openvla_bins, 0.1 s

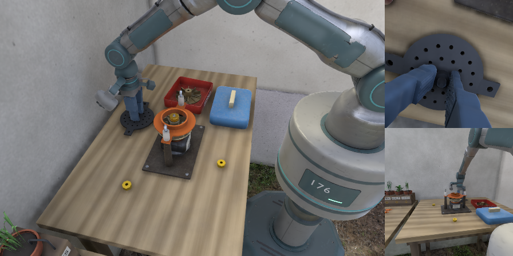R -204 -42 905, 0 73 69, -23 67 -71, 20. Base. Camera 620, 0 -72 -69

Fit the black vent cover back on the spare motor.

129 117 116 128 128 128 1 128 128 128
